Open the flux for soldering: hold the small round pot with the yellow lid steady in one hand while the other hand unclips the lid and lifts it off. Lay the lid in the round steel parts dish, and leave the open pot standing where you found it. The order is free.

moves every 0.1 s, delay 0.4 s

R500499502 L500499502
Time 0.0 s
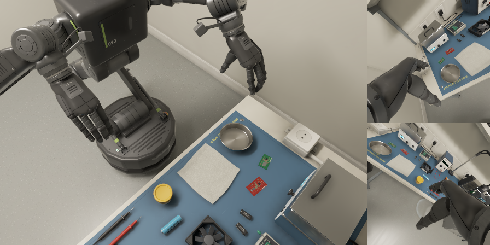C555 R442632346500600500570500429096t515488623i521606624m504606625r487607622l472604602e357622350 L540631382500600500430500571096t515512623i521394624m504394625r487393622l472396602e545615469

hold
Ri501500500r500489501l500498501
R500498501i502500500m501500500r500458494l502476507
Rm502500500r502436467l506446496 L500499501
Rm502500500r503448447l507438468
Ri501500500r502475456l504461454
Rl502488462
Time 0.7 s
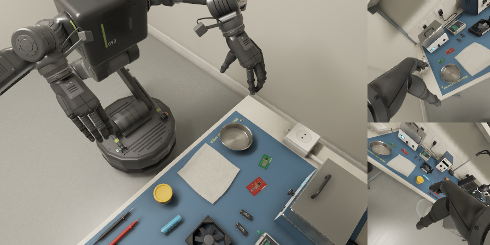C555 R442632346500600500570500429096t515488623i522605624m504606625r487600622l472603603e357622350 L540631382500600500430500571096t515512623i521394624m504394625r487393622l472396602e545615469

Rl500500484
Rr500501495l501500495
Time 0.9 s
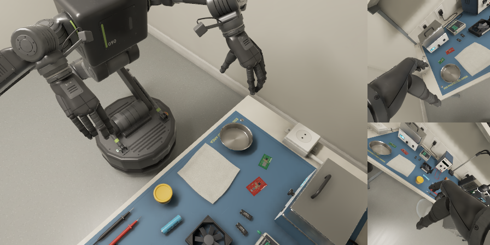C555 R442632346500600500570500429096t515488623i523605624m505606625r488551604l476564606e357622350 L540631382500600500430500571096t515512623i521394624m504394625r487393622l472396602e545615469

Lm500502500
Li498500500m500519499r500511501l500502501
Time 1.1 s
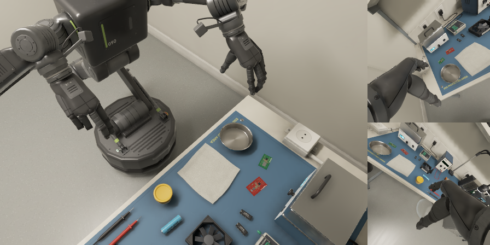C555 R442632346500600500570500429096t515488623i524605624m506606625r490539571l478538565e357622350 L540631381500600500430500571096t515512623i521394624m504394625r487393622l472396602e545615469

Rl500501499 Li496500500m500544485r500542494l502524507
Li495500500m501556462r502564467l506554496
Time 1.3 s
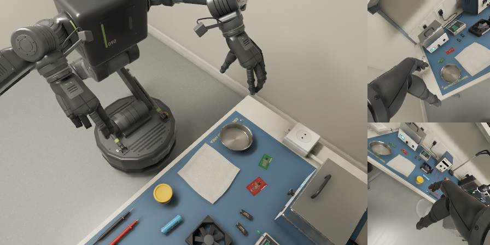C555 R442632346500600500570500429096t515488623i524605624m506606625r490539570l479538561e357622350 L540631381500600500430500571096t515512623i521394624m504394625r487393622l472396602e545615469

Lm502542456r503552448l507562468
Li498500500m502519468r502524453l504539454
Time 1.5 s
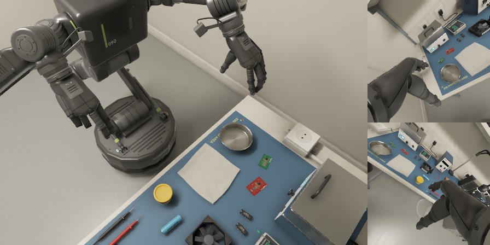C555 R442632346500600500570500429096t515488623i524605624m506606625r490540567l479538560e357622350 L540631381500600500430500571096t515512623i521394624m504395625r487393622l472396602e545615469

Lm501504487l502512463
Lm501501494r500500493l500499483
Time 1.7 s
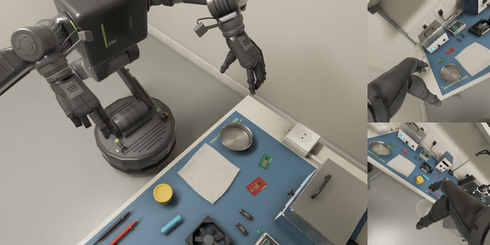C555 R442632346500600500570500429096t515488623i524605624m506606625r490540566l479539560e357622350 L540631381500600500430500571081t515512623i517394624m504438610r488436614l474422609e545615469

Ri500498501 Li500501500m500500495r500500497
R502501497502501498500t500506501i500491501m500494500 L497500498498500501500t500494501i500506501
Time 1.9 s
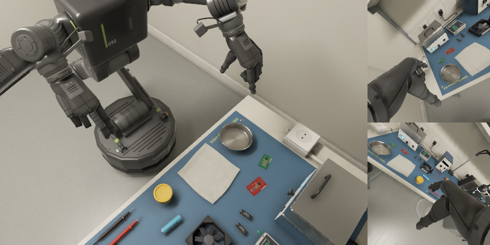C555 R442632346500600500570500429096t515488623i524605624m506606625r490540566l479539560e357622350 L540631381500600500430500571071t515512623i516396624m506456582r490460575l478462577e545615469

R505505491505502494500t500511501i500486501m500488500 L491503491496500503500t500489501i500511501l501500499
R508509484507502492500t500511501i500488500m500488500 L485507484495501505500t500488501i500515501
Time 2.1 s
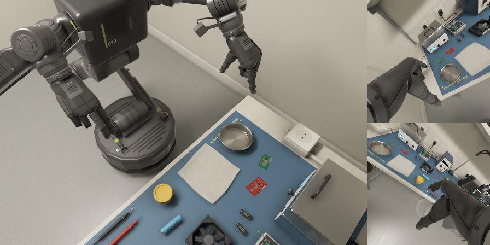C555 R442632346500600500570500429096t515488623i524605624m506606625r490540566l479539560e357622350 L540631381500600500430500571072t515512623i516395624m506456579r490460568l478461563e545615469

R511512478508502491500t500513500i500491499m500488500 L480509478495501505500t500488500i500507500
R515515473509503489500t500506500i500496500m500495500 L476511473494501505500t500494500i500506500
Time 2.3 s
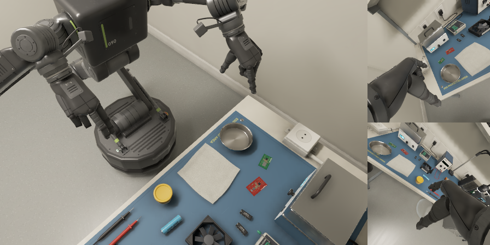C555 R442632346501600501570500428096t515489623i524602625m506605625r490540566l479539560e357622350 L540632381499600499430500571069t515511623i516397624m506456575r490460566l478461560e545615468

R517518470509503489500t500506500m500495500 L473513468494501506500t500498500i500501500
R518520468509504489500t500504500i500498500m500498500 L472514467493501506500t500494500i500509500m500500499r500500499l500500499
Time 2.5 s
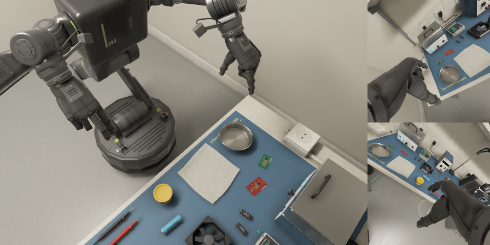C555 R444634344506600505569500427085t515496624i524594626m506598625r490540566l479539560e355624351 L538633378497600497430500571059t515504624i516404625m506456574r490460566l479461560e544617466

R519522467509504488500t500509500i500495500m500496500r500500498l500500498 L470516467493501506500t500498500i500501500m500500501r500499500l500500499e486511478
R519522467509504488500t500502500i500499500m500499500r500500499l501500500 L471516467493501506500i499500500m500500501l500500499e485511479
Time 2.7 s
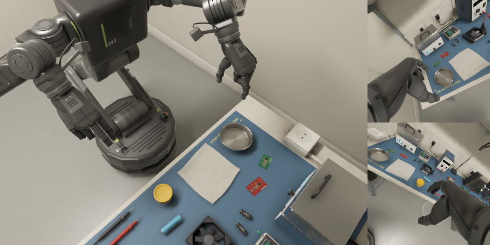C555 R448638337515598514567500426071t515504624i524588625m506590625r490540566l479539560e354626351 L531636371492599492431500572048t515497624i516410625m506456574r490460566l479461560e542619462

R520523468510504488500t500498500i500501500m500499500r501500500 L471516467493501506500m500500501r500500501l500500501e483513478
R520525469510503488500t500496500r500500501l500500501 L471517467492501506500l500500501e482515479
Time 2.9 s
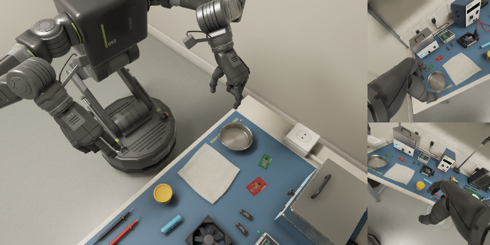C555 R451641331521596519566500425069t515505624i524588625m506590625r490540566l479539560e354628351 L527638365488599489431500572048t515497624i516411625m506456574r490460566l479461560e539622457

R520527470509503488500 L471518467493500506500
R520527473509504488500 L471519469493500506500
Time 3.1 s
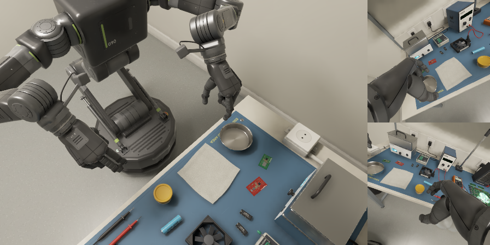C555 R456646324529592525564500423062t515510624i524585625m506588625r490540565l478539559e355630351 L520642357484597484432501573043t515493624i516414625m506457574r490460566l479461559e536624452

R518526478509504489500 L473520471493501505500
R515524484508503490500 L478519476493501505500e485511487
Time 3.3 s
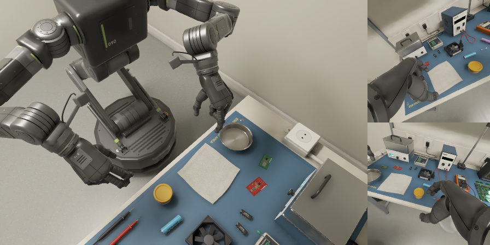C555 R461653316540586533562501421065t515507624i524587625m506587625r490540566l479539559e357633350 L512647348478595478432502574045t515494624i515413625m506456575r490460566l478461560e532627448

R512521490507503491500 L483516482494501505500e490504492
R509517496506503493500 L488513488495500504500e493501494
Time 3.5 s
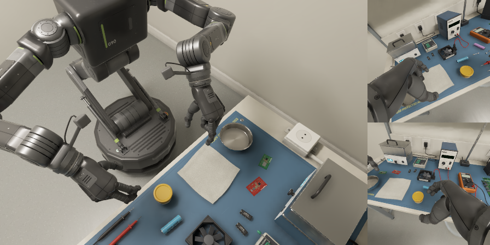C555 R465657311546581536560502420066t515507624i524587625m506587625r490540566l478539559e361637349 L507650342475594475432502574045t515494624i515412625m506456575r490460566l478461560e527631443

R506511500503501496500 L492510493e495500496
R503507502 L495506497e496499497
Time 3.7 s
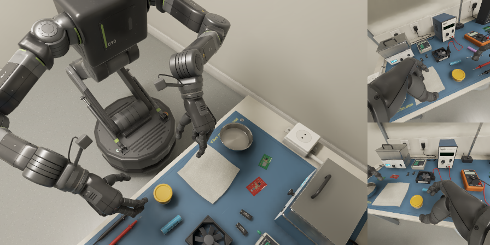C555 R469664305554573541558503419066t515506624i524587625m506587625r490540566l478539559e364640348 L500655334470591470433503574045t515494624i515412625m506456575r490460566l478461560e524633440

L499502500
hold
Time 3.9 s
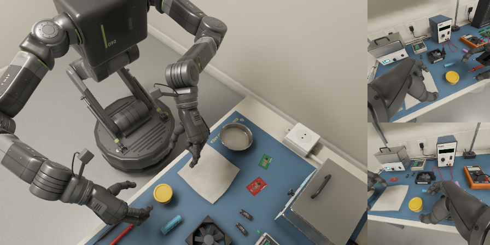C555 R472668304559568544557504418066t515506624i524587625m506587625r490540566l478539560e365643348 L497659331468589467433503574045t515494624i515412625m506456575r490460566l478461560e523633439

hold
hold
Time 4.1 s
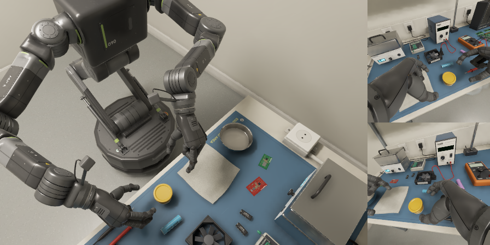C555 R472670304560567544557504418066t515506624i524587625m506587625r490540566l478539560e366644348 L496660329467588466433503574045t515494624i515412625m506456575r490460566l478461560e522633439

hold
hold
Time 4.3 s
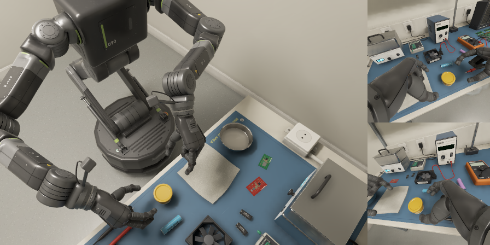C555 R472670304560567544557503418066t515506624i524587625m506587625r490540566l478539560e366644349 L496661329467588466433504574045t515494624i515412625m506456575r490460566l478461560e522633439

R500497502 L500497503
R500497503
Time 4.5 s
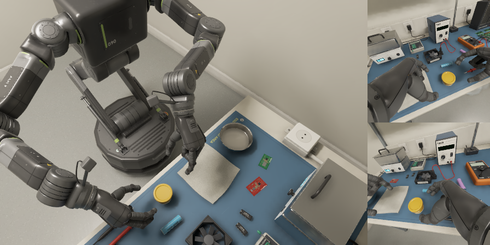C555 R472670304560567544557504418066t515506624i524587625m506587625r490540566l478539560e366644349 L496661329467588466433504574045t515494624i515412625m506456575r490460566l478461560e522633439

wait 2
R501499501
R504502503
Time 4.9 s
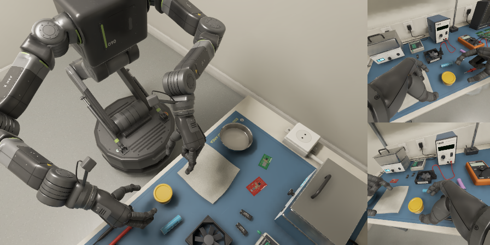C555 R472669304560567544557503418066t515506624i524587625m506587625r490540566l478539560e365644349 L496660330467588466433504574045t515494624i515412625m506456575r490460566l478461560e522633439

R507506506
R511511509
R513514510
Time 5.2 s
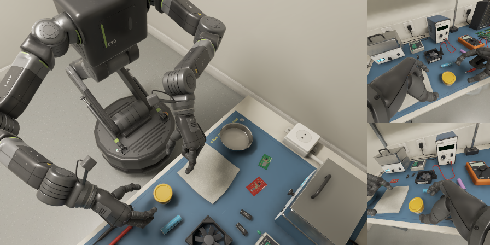C555 R472670305560567544557503418066t515506624i524587625m506587625r490540566l478539560e365644349 L496660330467588466433504574045t515494624i515412625m506456575r490460566l478461560e522633439

R514515510
R513514510
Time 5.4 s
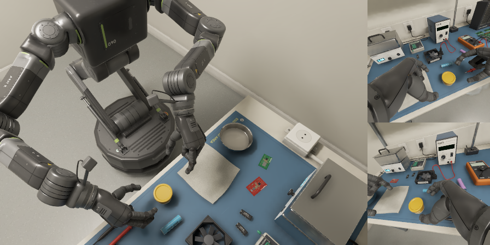C555 R474671305560567544557504418066t515506624i524587625m506587625r490540566l478539560e366644348 L496660330467588466433504574045t515494624i515412625m506456575r490460566l478461560e522633439

R512512510
R510509508t500503500i500497500m500497500
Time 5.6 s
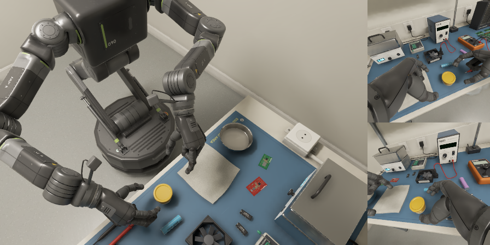C555 R476673307559567544557504418066t515506624i524587625m506587625r490540566l478539560e368646348 L496660330467588466433504574045t515494624i515412625m506456575r490460566l478461560e522633439

R507506507t500505500i500495500m500495500e504501499
R505504505t500505500i500495500
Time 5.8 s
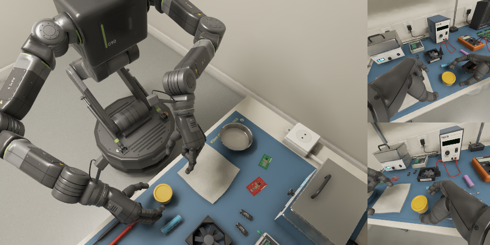C555 R479677309559567544557504418066t515506624i524587625m506587625r490540566l478539560e369647348 L496660330467588466433504574045t515494624i515412625m506456575r490460566l478461560e522633439

R502501503t500505500i500495500m500495500
Ri500498500m500498500
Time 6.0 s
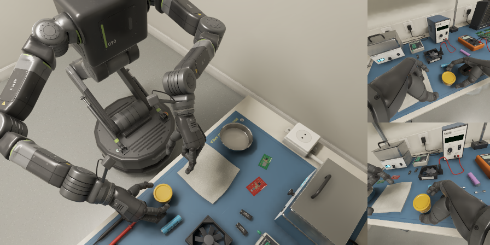C555 R481680310560567544557504418066t515506624i524587625m506587625r490540566l478539560e370649348 L496660330467588466433504574045t515494624i515412625m506456575r490460566l478461560e522633439

Rt501515499i500493500m500493499r500501498l501500498
Rt501525495i499488498m500488497r500500497
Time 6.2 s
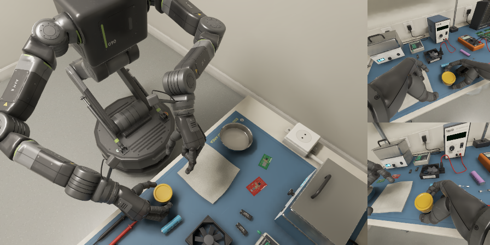C555 R483681311559567544557504418060t515510624i524583625m506584625r490540566l478539560e371648348 L496660330467588466433504574045t515494624i515412625m506456575r490460566l478461560e522633439

Rt502534491i499482497m500483495r500500497l501500497
Rt504536487i498479495m500482494r500500497
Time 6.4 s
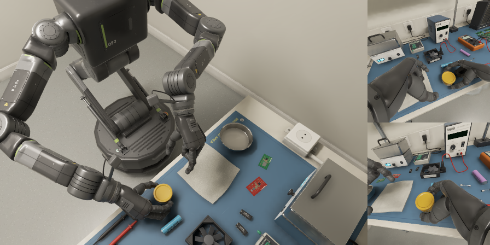C555 R483682312560567544557504418054t515513624i524581625m506581625r490540566l478539560e371648348 L496660330467588466433504574045t515494624i515412625m506456575r490460566l478461560e522633439

Rt504535488r500500497l501500498
Rt505538486i498476495m499479494r500500497l501500498
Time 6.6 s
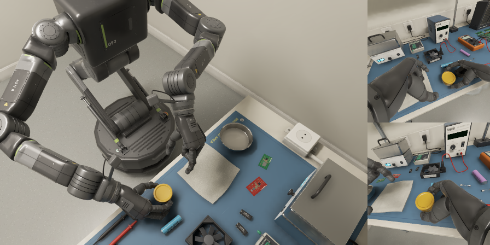C555 R483682312560567544557504418044t515519624i524579625m506578625r490540564l479539558e371648348 L496660330467588466433504574045t515494624i515412625m506456575r490460566l478461560e522633439

Rr500500497l500500498
Rl500500498
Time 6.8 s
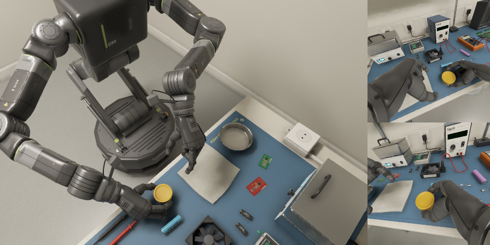C555 R483682312560567544557504418042t515520624i524578625m506577624r490540563l479539557e371648348 L496660330467588466433504574045t515494624i515412625m506456575r490460566l478461560e522633439

Rt504536487i498478495m500482495r500501497l500500498
R500492502t503529492i498483497m500486497l500501498
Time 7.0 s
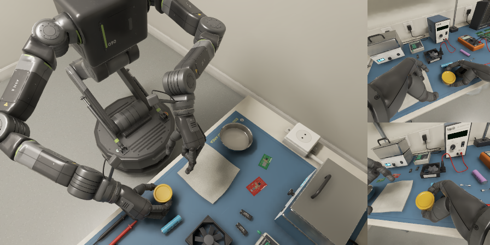C555 R483682312560567544557504418042t515521624i524577625m506576624r490540561l479539555e371648348 L496660330467588466433504574045t515494624i515412625m506456575r490460566l478461560e522633439

R501485502t503528492r500501498l500501498
R502477503r500501498
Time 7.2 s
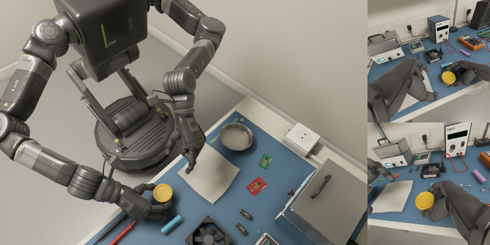C555 R483682312560567544557504418041t515520624i524577625m506575624r490540559l479539554e371648348 L496660330467588466433504574045t515494624i515412625m506456575r490460566l478461560e522633439

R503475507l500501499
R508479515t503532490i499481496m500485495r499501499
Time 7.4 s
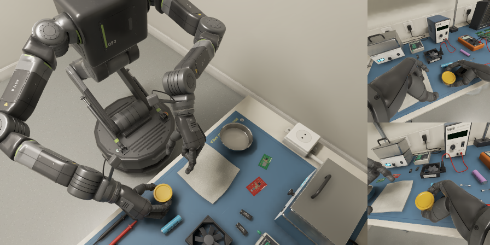C555 R483680312560567544557504418042t515520624i524577625m506576625r490541558l479540552e371648348 L496660330467588466433504574045t515494624i515412625m506456575r490460566l478461560e522633439

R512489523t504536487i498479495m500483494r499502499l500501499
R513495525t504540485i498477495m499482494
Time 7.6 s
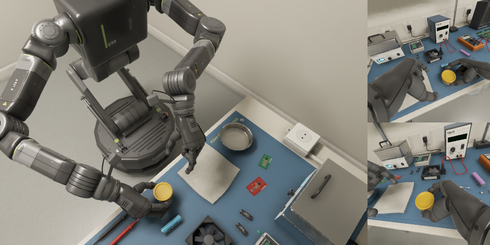C555 R483677312560567544557504418041t515520624i523577625m506575625r490541557l478540552e371647348 L496660330467588466433504574045t515494624i515412625m506456575r490460566l478461560e522633439

R512498522
R509499517
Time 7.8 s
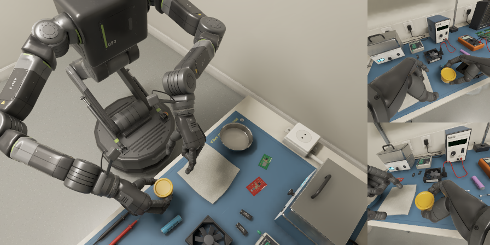C555 R486672316560567544557504418041t515520624i524577625m506575625r490542556l478541551e371645347 L496660330467588466433504574045t515494624i515412625m506456575r490460566l478461560e522633439

R506499513t505540485i498477494
R503498507
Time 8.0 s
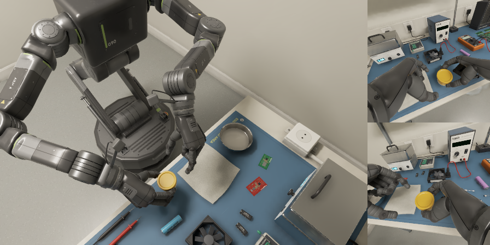C555 R488671320560567544557503418041t515520624i524576625m506575625r490543556l478542551e371645347 L496660330467588466433504574045t515494624i515412625m506456575r490460566l478461560e522633439

hold
hold
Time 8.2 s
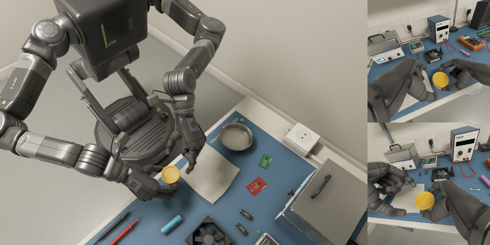C555 R490671323560567544557504418041t515520624i524576626m505575625r490543556l478542551e372645347 L496660330467588466433504574045t515494624i515412625m506456575r490460566l478461560e522633439

hold
L498504499
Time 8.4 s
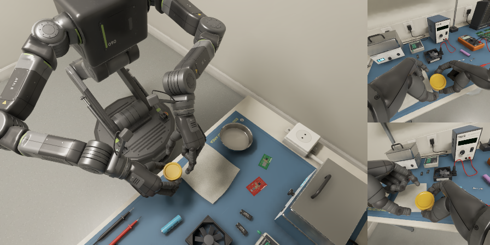C555 R491671325560567544557504418041t515520624i524576625m505574625r490543556l478542551e372645347 L496660330467588466433504574045t515494624i515412625m506456575r490460566l478461560e522633439

L496509497e495499496
R500499501 L495511496e495495496
L495510495t499497500i500503500e494493495
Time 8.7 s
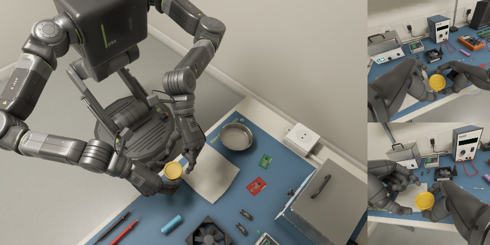C555 R491671325560567544557504418041t515520624i524576625m505574625r490543556l478542551e372645347 L496660330467588466433504574045t515494624i515412625m506456575r490460566l478461560e522633439

L496509497t499495500i500505500e495495496
L497506499t500495500i500505500e496496497
